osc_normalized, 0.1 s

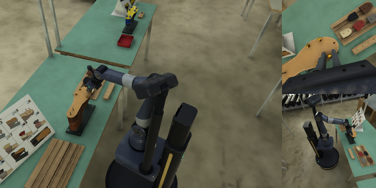R 466 -17 207, 48 -3 -88, -4 -100 1, 19. Base. Camera -262 831 1318, 28 -64 -72, -88 -48 8

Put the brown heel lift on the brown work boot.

[0.057, -0.072, 0.042, 0.008, -0.004, -0.079, 0.66, 0.000, 0.000, 0.000]
